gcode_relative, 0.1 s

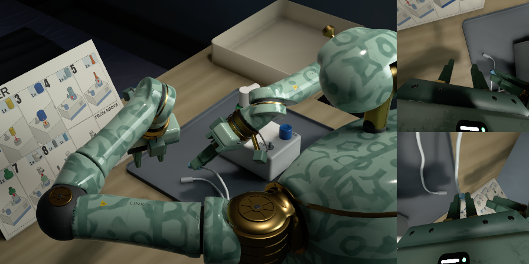R 501 135 105, 28 67 -69, -43 73 54, 13. L 530 241 145, 33 -5 -94, -14 -99 0, 40. Base. Camera -493 667 1053, 70 -38 -61, -49 -87 -2

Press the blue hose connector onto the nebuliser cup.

T1 G91 G1 X0.1 Y-3.2 Z4.8 A0.9 B2.5 C-2.9 S0.4
